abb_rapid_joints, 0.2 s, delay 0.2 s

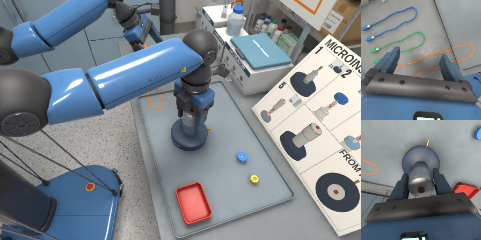R joints -32 39 55 0 -94 168, 572 86 92, 0 0 -100, 69 -72 0, 55. L joints 26 -8 120 8 -83 138, 454 367 116, 49 9 -87, -22 -95 -23, 94. Torso joints 785. Camera 521 -291 564, 4 62 -79, 100 -1 4
T_ROB_R: MoveAbsJ [-31.6,39.0,54.9,-0.2,-93.8,167.6], vmax, fine, tool0;
T_ROB_R: g_MoveTo 54.9;
T_ROB_L: MoveAbsJ [26.3,-8.0,120.0,7.7,-83.0,138.4], vmax, fine, tool0;
T_ROB_L: g_MoveTo 94.0;
Set_torso [785.2];

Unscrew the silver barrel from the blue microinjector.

T_ROB_R: MoveAbsJ [-31.6,39.1,54.8,-0.2,-93.9,167.6], vmax, fine, tool0;
T_ROB_R: g_MoveTo 37.7;
